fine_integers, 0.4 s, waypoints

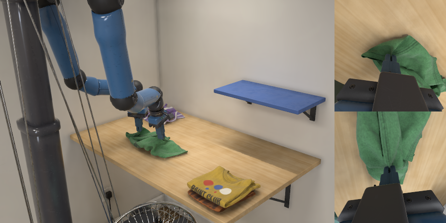R 451 -14 83, 18 5 -98, 95 26 19, 3. L 469 182 60, 6 2 -100, 53 -85 1, 2. Base. Camera -615 -1298 815, 61 71 -34, 75 -66 -4
45134,-1361,8264,18289,23991,2301,336,46928,18152,6039,-30115,-8717,-949,247,0,0,0

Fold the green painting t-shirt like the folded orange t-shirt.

45589,-2307,11180,18597,23731,2196,12,47273,18191,9731,-29611,-10791,-1208,0,-4,1,6
